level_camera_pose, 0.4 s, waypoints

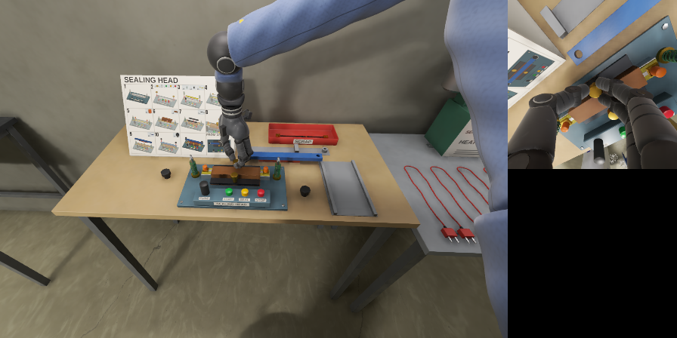R -66 509 585, 0 100 0, 74 0 -67, 12, tips 0 -16 175, 15 15 178, -15 21 177. Base. Head -4 43. Camera 572, 0 69 72, 100 0 0
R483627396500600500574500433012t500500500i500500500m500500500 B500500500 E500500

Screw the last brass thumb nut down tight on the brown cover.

R483627396500600499502499400000t500507497i500493497m500493498
